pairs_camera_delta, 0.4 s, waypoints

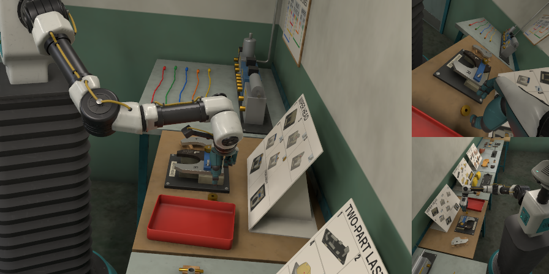R 29 112 1373, -9 90 42, 7 -42 91, 46, tips 15 16 124, 24 77 125, 7 77 125, -10 41 65, -22 40 59. Base. Camera 764, 9 -90 -42

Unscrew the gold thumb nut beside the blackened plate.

position x=-6 y=-55 z=+52 rotation rx=-2.3 ry=+25.4 rz=+12.2 grip=-1 thumb thumb_x=+0 thumb_y=+1 thumb_z=+0 index index_x=+0 index_y=+0 index_z=+0 middle middle_x=+0 middle_y=+0 middle_z=+0 ring ring_x=+0 ring_y=-1 ring_z=+0 little little_x=+0 little_y=-1 little_z=+1 | base forward=+0 left=+0 turn_left=+0.0
